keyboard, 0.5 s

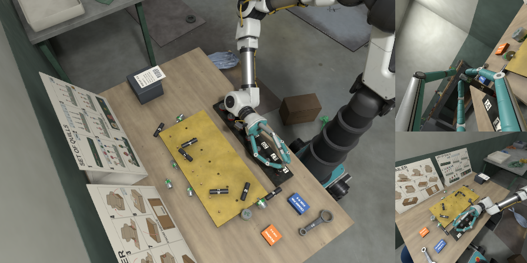R 247 826 353, 45 -8 -89, 3 100 -7, 25, tips 0 -19 199, 17 10 200, -17 9 200. Base. Camera 946, -3 87 50, 100 4 0

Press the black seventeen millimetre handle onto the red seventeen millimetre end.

> a57 r21 w14 i6 q4 j13
